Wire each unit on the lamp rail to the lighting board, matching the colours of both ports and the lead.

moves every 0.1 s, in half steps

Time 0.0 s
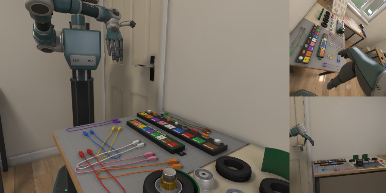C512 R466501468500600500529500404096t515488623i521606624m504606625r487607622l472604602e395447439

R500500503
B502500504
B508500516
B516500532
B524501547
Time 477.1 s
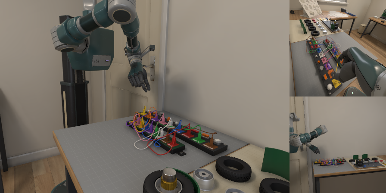C512 R501533458543589486476497403022t515521625i515573625m506544574r490540566l478539560e476455422

R521460488506476523500
R518468490506476523500
R511478495504478519500
R506486498502484513500
R503494500501490509500
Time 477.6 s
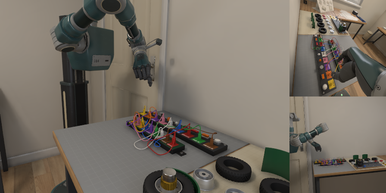C512 R504527456528596497494498400022t515521625i515573625m506544574r490540566l478539560e468448414

hold
hold
hold
hold
hold
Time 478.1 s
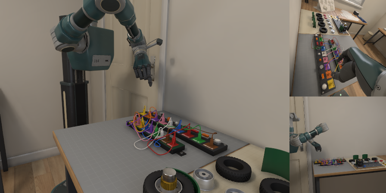C512 R504527456527596497495499400022t515521625i515573625m506544574r490540566l478539560e467448414

hold
hold
hold
hold
hold
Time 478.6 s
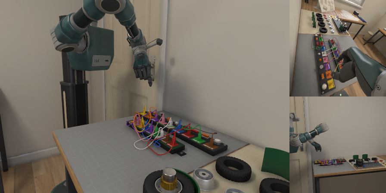C512 R504527456527596497495499400022t515521625i515573625m506544574r490540566l478539560e467448414

done
